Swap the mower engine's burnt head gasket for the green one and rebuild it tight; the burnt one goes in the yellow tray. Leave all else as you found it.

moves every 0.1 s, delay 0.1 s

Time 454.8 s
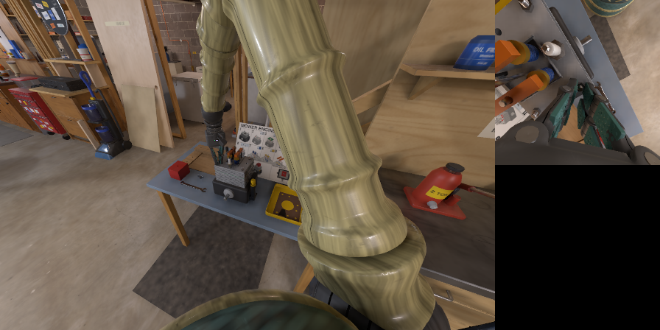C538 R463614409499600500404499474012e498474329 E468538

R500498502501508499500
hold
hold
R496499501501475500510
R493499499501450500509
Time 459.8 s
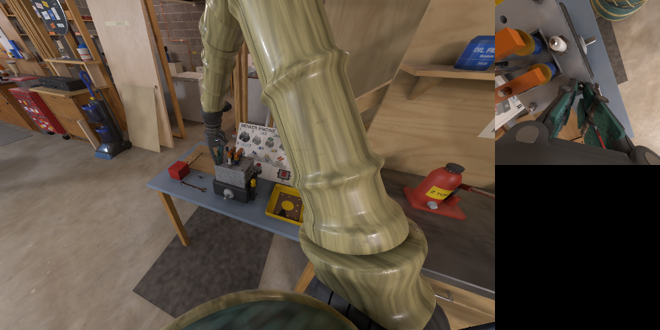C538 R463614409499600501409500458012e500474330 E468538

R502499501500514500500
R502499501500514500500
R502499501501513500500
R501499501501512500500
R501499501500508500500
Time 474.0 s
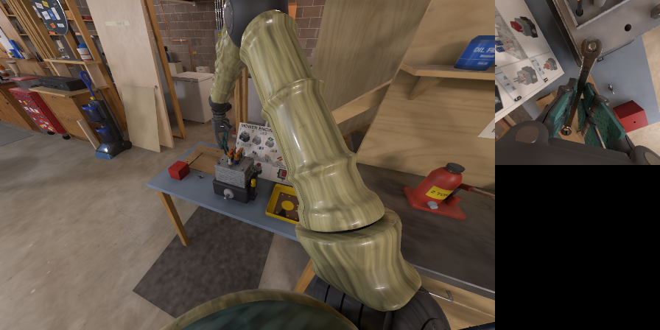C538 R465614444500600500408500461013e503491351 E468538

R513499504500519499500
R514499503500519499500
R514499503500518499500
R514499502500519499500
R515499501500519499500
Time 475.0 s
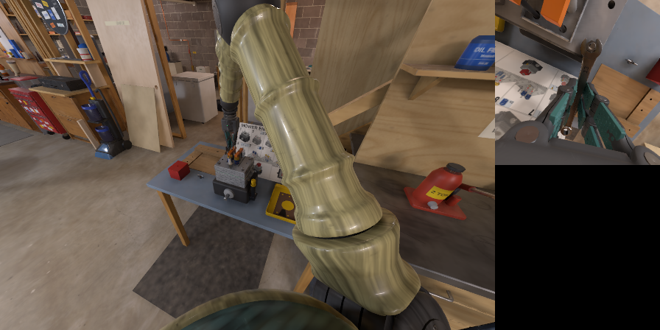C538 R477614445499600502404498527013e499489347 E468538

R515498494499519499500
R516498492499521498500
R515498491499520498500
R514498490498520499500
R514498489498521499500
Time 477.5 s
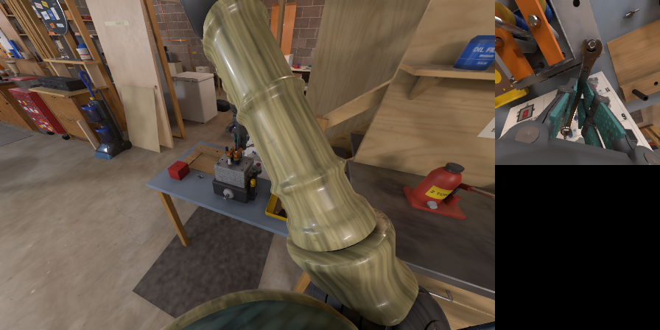C538 R490614437500600501453500588013e488487338 E468538

R509481508
R504463502e501488487
R501454495
R503455489500501500500
R514464477500503500500
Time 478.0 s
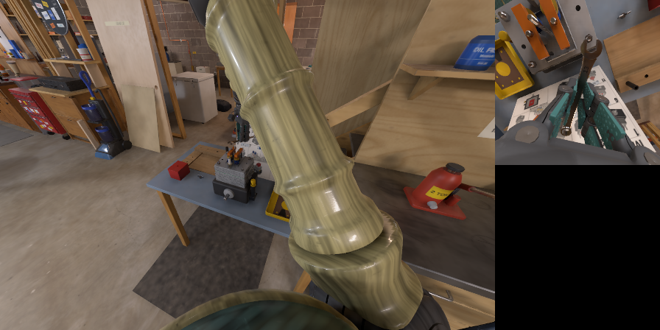C538 R493601439500600501453499588013e490483334 E468538

R524474464500504500500
R528485454499505500500
R529495450499505500500
R529509452499505499500
R527521458499505499500
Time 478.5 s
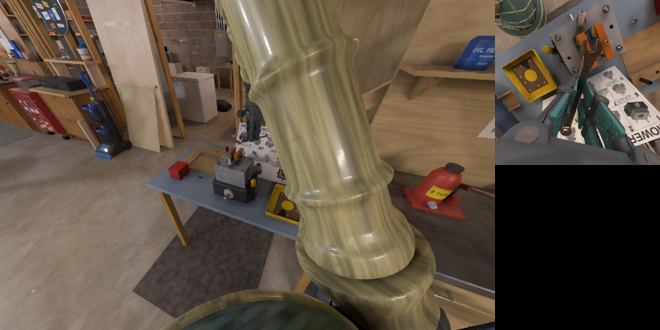C538 R507589417500600502460498592013e495469317 E468538

R519537470
R511547482
R505540492499501500500
R501525498500501500500
R500516498
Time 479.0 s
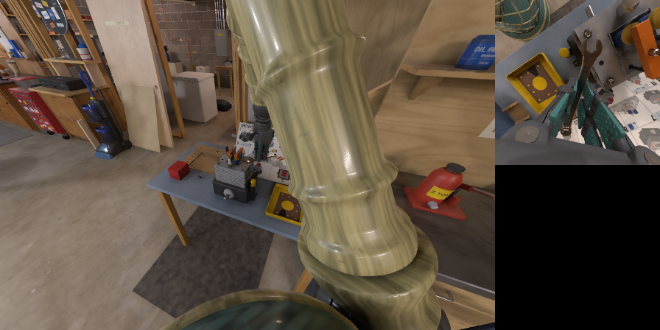C538 R514609405500600500464500593013e498468317 E468538

R499514498
R499509500
hold
hold
R500499499
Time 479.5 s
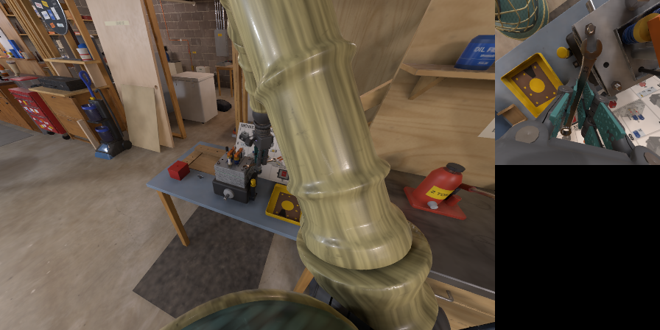C538 R514614405500600501464500593013e498470322 E468538

hold
R499500499
R498500498
R497500498
R497500498
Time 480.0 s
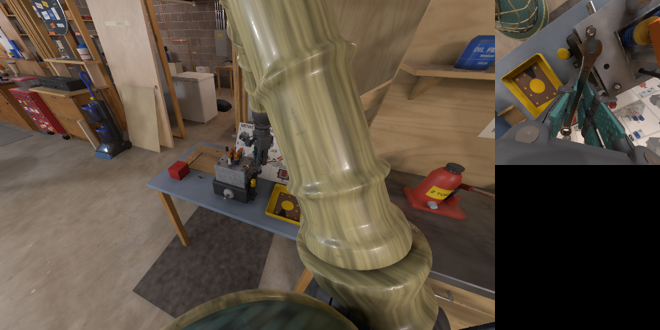C538 R514614404500600501464500593013e498470322 E468538

R497500498
R497500498
R497500497
R498500496
R498500496
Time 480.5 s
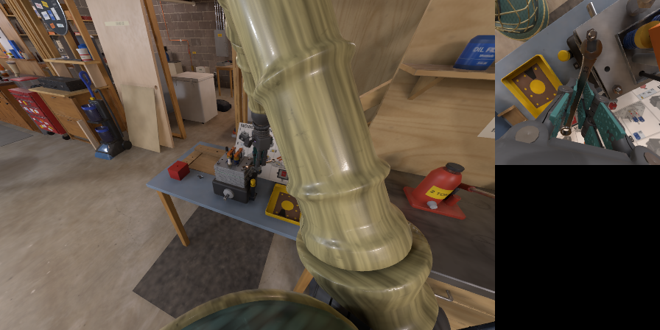C538 R513614403500600501464499593013e497470321 E468538

R498500496
R499500496500502500500
R499500496500503500500
R498500496500503500500
R497500497500503499500
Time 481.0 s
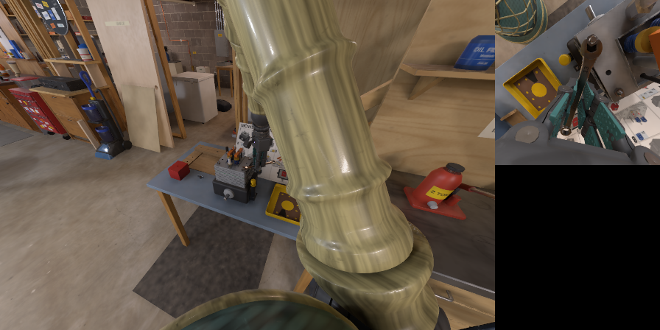C538 R512614402500600501467499594013e497470320 E468538

R498500498500502499500
R497500498
R497500498500501500500
R497500498
hold
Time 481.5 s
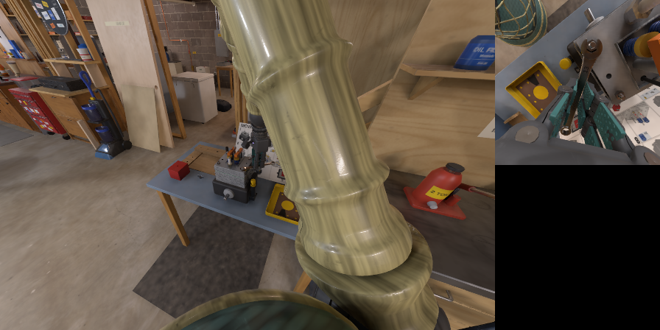C538 R511614400500600501470499595013e495470319 E468538

hold
R501499495500508500500
R503499490500516500500
R503499488500518500500
R502499487500518500500
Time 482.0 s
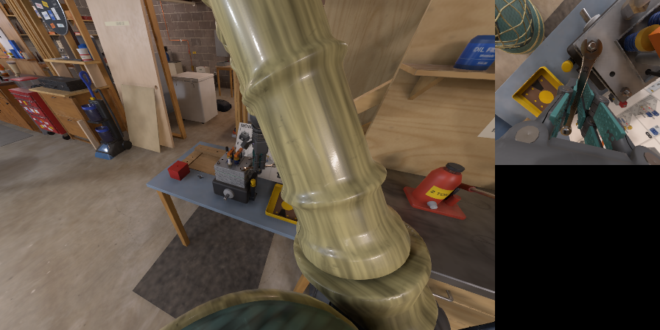C538 R512614397500600501485499599013e492470317 E468538

R500499487500518500500
R499499487499518500500
R498499486499519500500
R497499486499519500500e491500490
R496498486499519500500e499497491
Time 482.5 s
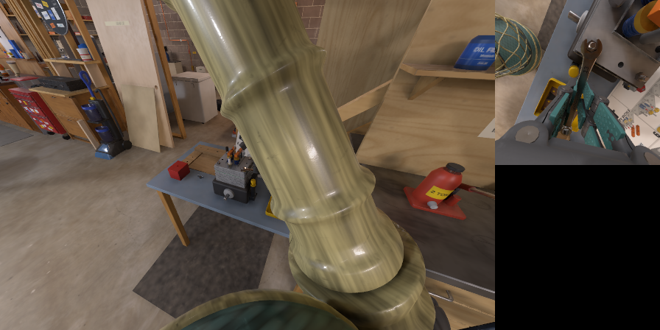C538 R512614391501600501516499599013e484471311 E468538

R496499487499518501500e503495492
R494499487499518501500e504494492
R493499487499519501500e505493492
R492499487499519501500e504494492
R491499487499520502500e504494492
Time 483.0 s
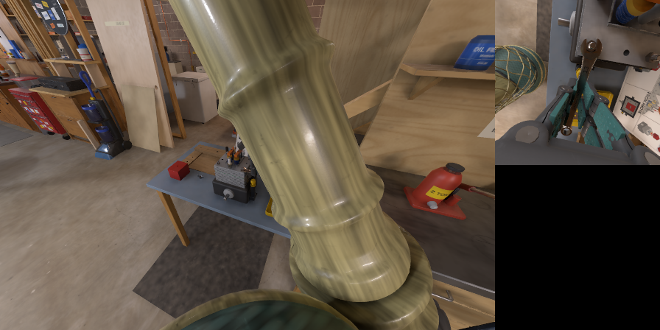C538 R510614385502600501551498586013e483469306 E468538

R489498486499521502500e507493492
R489498488499519502500e510492493
R488498489499519502500e507494493
R487498490500519502500e506494493
R486498490500519502500e504495494
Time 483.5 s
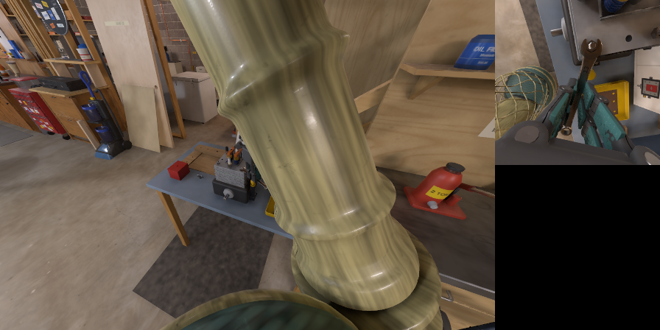C538 R506614380502600501576498565013e484467301 E468538

R484498491499520503500e507494495
R484498492500519502500e511493496
R483498493500520502500e506495495
R483498494500520503500e506496496
R482498495500519503500e510495498
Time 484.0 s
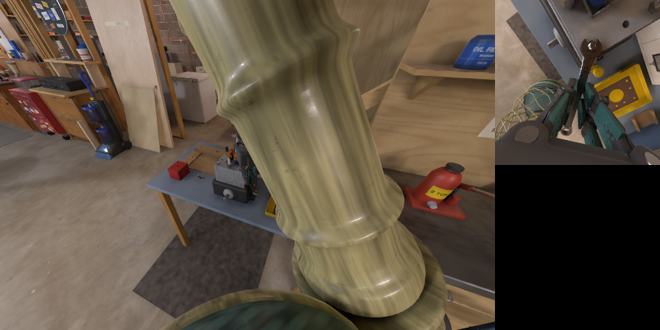C538 R500614376503600501595497532013e484466298 E468538

R482498497500519503500e509495499
R482498498500518503500e507496499
R486498499500512503500e507496500
Re508496501
hold
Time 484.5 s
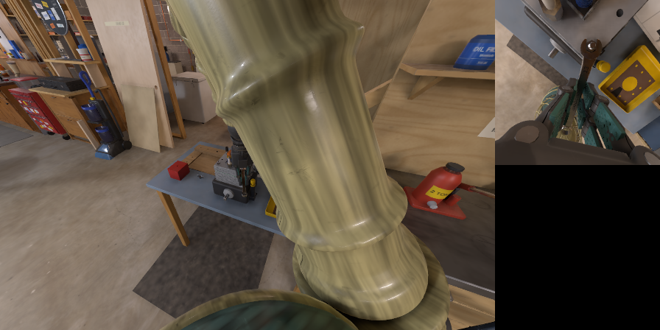C538 R495614375502600500600498506013e484466297 E468538

hold
R497498500501499502500
R500498500501497502500
R501498500
R501498499
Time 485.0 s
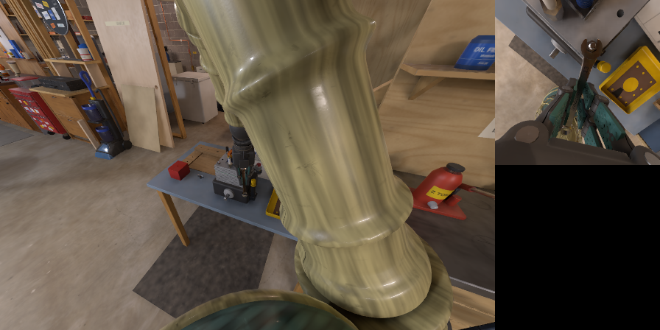C538 R496614375501600500600499507013e487465298 E468538

R502499492
R505497485
R505481490500498500500
R505464501499495500500
R512460519499483500500e524487492
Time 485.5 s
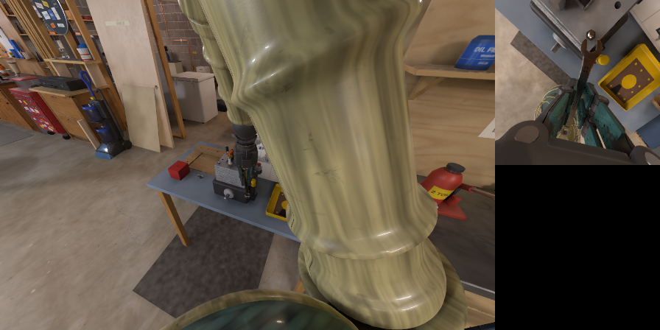C538 R498608371500600501600500510013e489462293 E468538

R521466534500470499500e542486513
R528477543500462500500
R530487545500460500500
R527494543500461499500
R525500541501462499500e549504539
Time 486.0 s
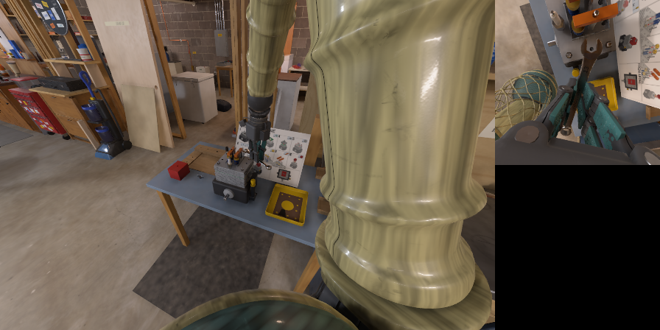C538 R510595391500600500575500566013e511456300 E468538

R525511540501463500500e550509543
R525520539501465500500e547515545
R522526535501468500500e540519543
R518528529501473500500e532520538
R510524517501484499500e517515526
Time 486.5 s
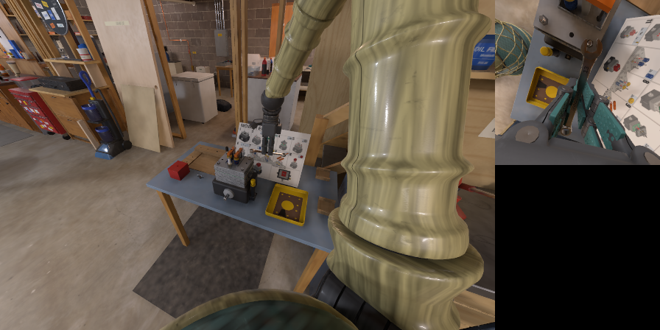C538 R523603412500600500519500598013e537462324 E468538

R503519505e504509515
R499516500501499500500e497506510
R498515498e497506509
R499509499e499504505
R500503500e500501502
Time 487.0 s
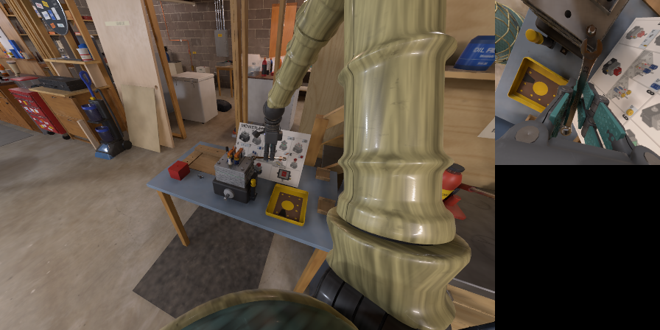C538 R525614415500600501509499600013e542468334 E468538

hold
hold
hold
hold
hold
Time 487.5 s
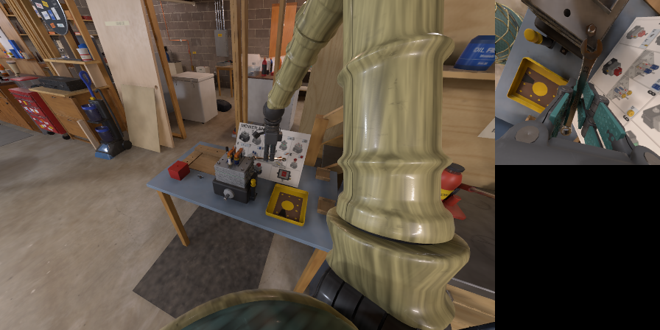C538 R525614415500600501509499600013e542469334 E468538

R498499499
R496500499
R496500499
R496500499
R496500499
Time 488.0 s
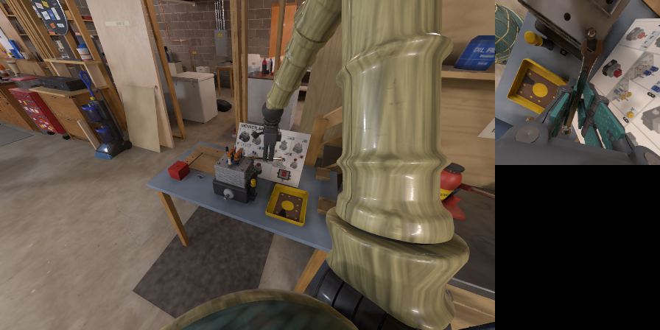C538 R524614415500600501509499600013e541469334 E468538

R496500499
R496500498
R496500497
R497500496
R496500496500501500500
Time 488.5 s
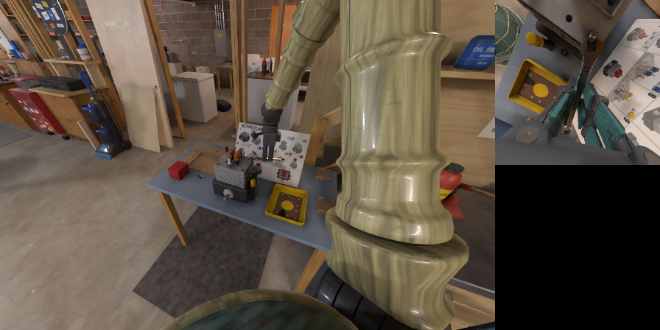C538 R523614414500600501509499600013e540468334 E468538

R495500496500502500500
R493500496500503500500
R492500497500503500500
R491500497499502500500
R490500498
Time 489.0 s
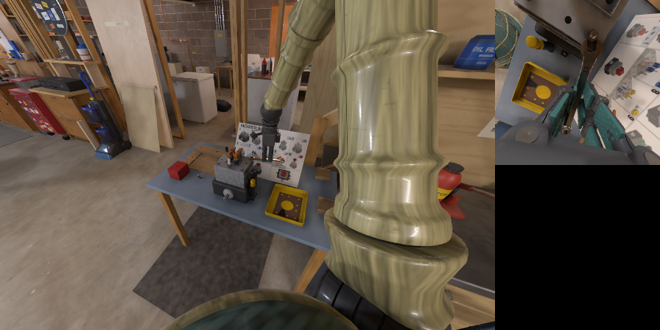C538 R523614413501600501515499599013e537468333 E468538

R489500499500500501500
R489499499
R495499499
R498499500500501501500
hold
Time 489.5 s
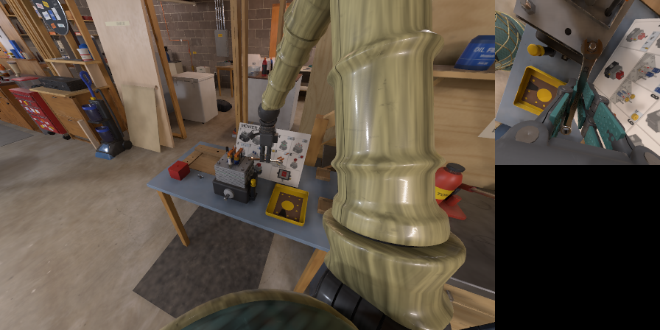C538 R520614413501600500516499599013e535468333 E468538

R498499500
hold
R498499497501504500500
R498499492501511500500
R497499489500515500500
R497499488499517500500
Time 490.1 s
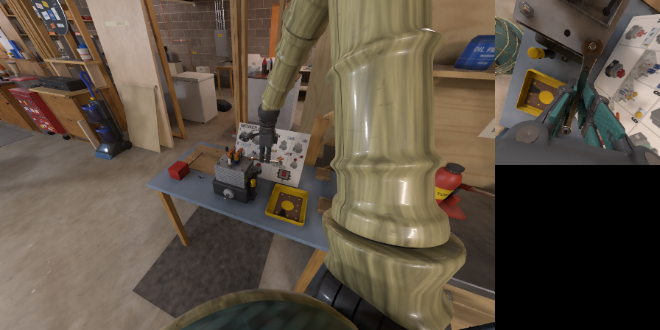C538 R520614411501600501524499597013e533467331 E468538

R496499488500517501500
R495499488500517501500
R494498489500517500500e486497492
R493499488500517500500e486498492
R492499489499518501500e483499491
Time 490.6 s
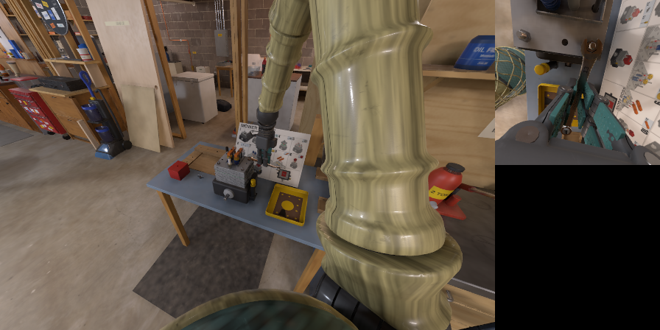C538 R518614406501600501551499586013e524465326 E468538

R491498489499518501500e482499491
R490498490499517501500
R490498490500517501500
R489498491500518501500
R487498491499519501500
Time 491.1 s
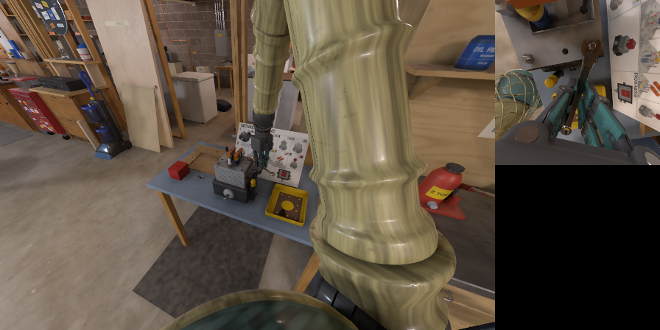C538 R514614400501600501577498563013e513465322 E468538

R487498492499518501500
R486498493500518501500
R488498494500515502500e481503491
R492498496e491502496
Re500499498
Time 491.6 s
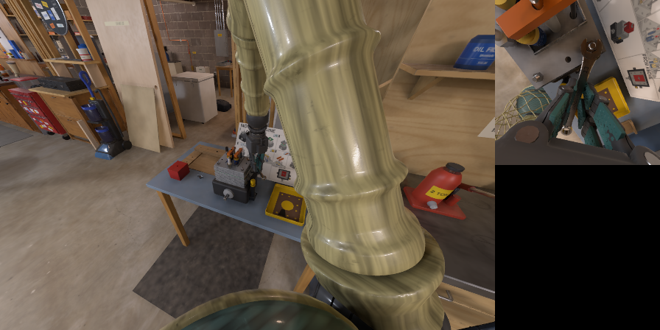C538 R509614397502600501592498538013e500467317 E468538

R496498498500501501500
hold
hold
R499498499500499501500
R501498500500497501500
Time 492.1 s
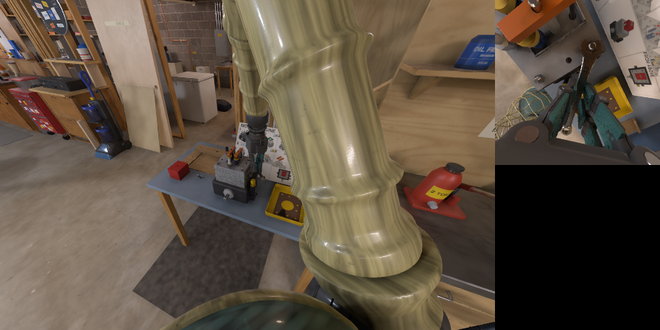C538 R509614397501600501594498535013e499467317 E468538

hold
R501498499
R505498492
R511499488500496500500
R520499498500481500500e533492508
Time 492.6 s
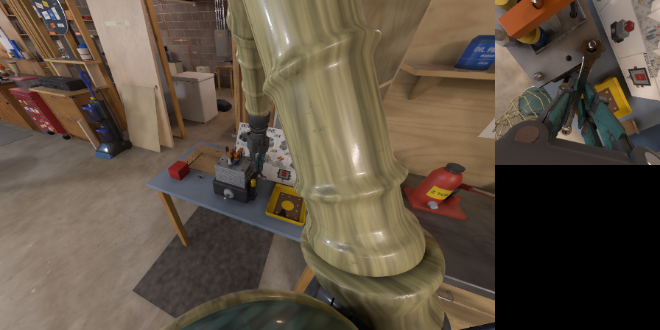C538 R510614396501600501593499537013e501466316 E468538

R527500513499464500500e552494520
R527501526499456500500e556499525
R523501532500453500500e554505527
R515499538501449499500e553509529
R509499540501450499500
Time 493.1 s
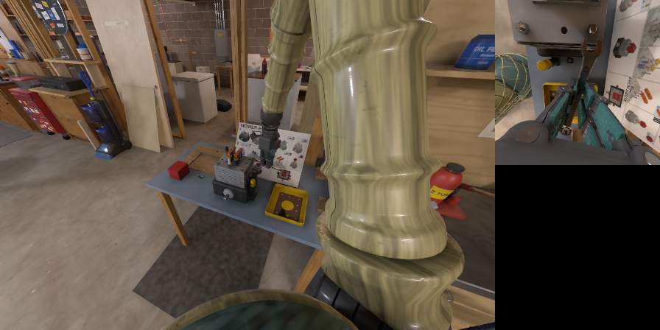C538 R522614404500600500552500585013e526465326 E468538

R505500526500469500500
R502500509501489500500
hold
hold
R499499499500501500500
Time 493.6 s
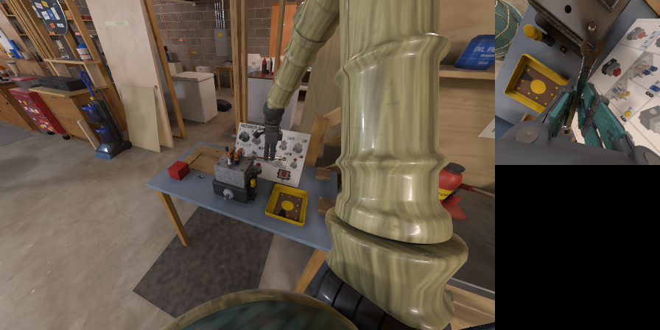C538 R525614416500600501505499600013e540468334 E468538

hold
R499500500
R497499500
R496499500
R496500500
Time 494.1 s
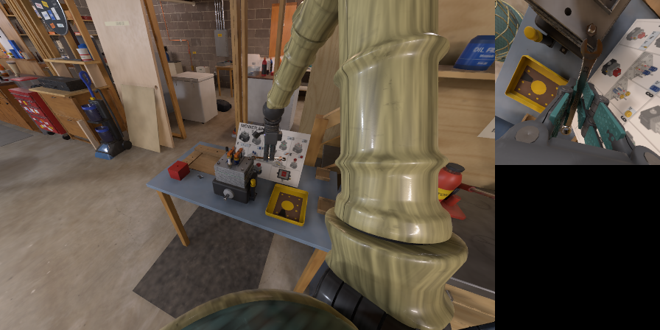C538 R525614416501600501506499600013e539469334 E468538

R497501499
R497500499
R496500498
R496500498
R496500497
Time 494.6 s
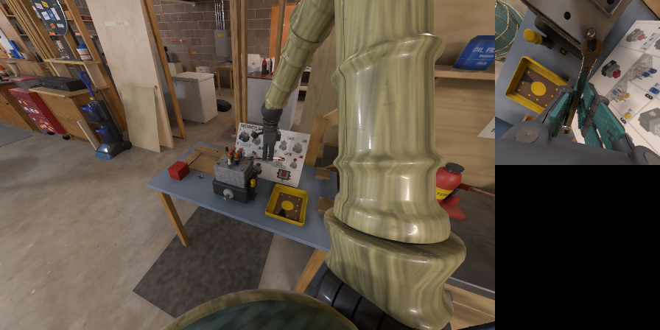C538 R524614416501600501506499600013e538469335 E468538

R497499496
R496500496499500500500
R495500497499502500500
R497500497500503500500
R498500497500504500500
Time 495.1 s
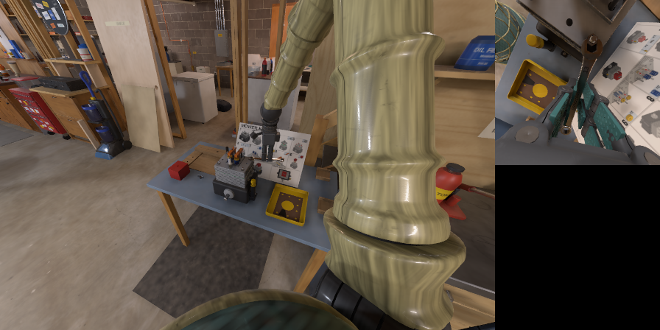C538 R522614414501600500508500600013e537468334 E468538

R497499498500504500500
R496500499
R496500499
R497500499
R497500500500501500500
